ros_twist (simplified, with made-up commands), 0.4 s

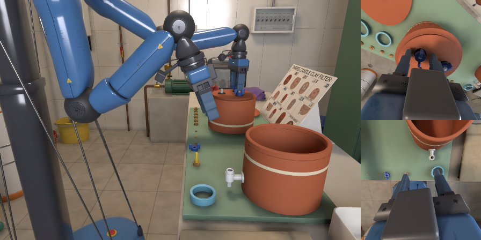R 426 -301 1027, 34 -7 -94, -9 -100 4, 62. L 693 109 997, 0 0 -100, 6 -100 0, 48. Base. Camera 216 -897 1223, 20 92 -33, 98 -22 -1

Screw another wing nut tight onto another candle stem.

right_twist: {linear: {x: 0.000, y: 0.000, z: 0.000}, angular: {x: 0.00, y: 0.00, z: 0.00}}
right_gripper: {position: 0.062}
left_twist: {linear: {x: 0.000, y: 0.002, z: -0.002}, angular: {x: 0.00, y: 0.00, z: 2.08}}
left_gripper: {position: 0.048}
cmd_vel: {linear: {x: 0.000, y: 0.000}, angular: {z: 0.000}}
